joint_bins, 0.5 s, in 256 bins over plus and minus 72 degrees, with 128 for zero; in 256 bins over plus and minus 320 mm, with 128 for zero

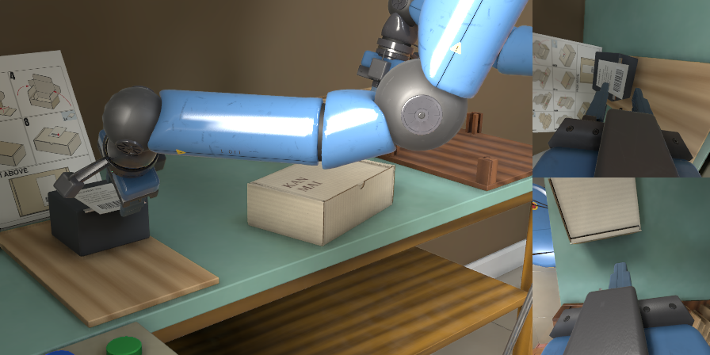R joints 4 13 93 15 -98 -95, 548 -187 135, 15 25 -96, 98 7 17, 0. L joints 31 15 76 46 -70 -147, 608 362 123, 66 -39 -65, -66 13 -74, 44. Torso joints 713. Base. Camera -181 964 466, 62 -72 -32, -76 -65 0

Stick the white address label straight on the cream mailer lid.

128 128 128 128 128 128 1 123 134 112 130 139 124 119 128 128 128 128
